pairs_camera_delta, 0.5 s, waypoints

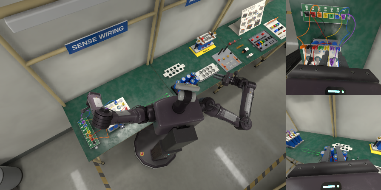R 607 -163 1430, -80 -36 48, 56 -74 38, 18. L -367 128 1378, -6 40 91, -52 -79 32, 30. Base. Camera 1560, 7 -42 -91

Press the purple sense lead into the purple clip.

R: position x=+0 y=+0 z=+0 | L: position x=+2 y=-11 z=-24 rotation rx=+0.3 ry=-3.0 rz=-6.5 grip=-12 | base forward=+0 left=+0 turn_left=+0.0
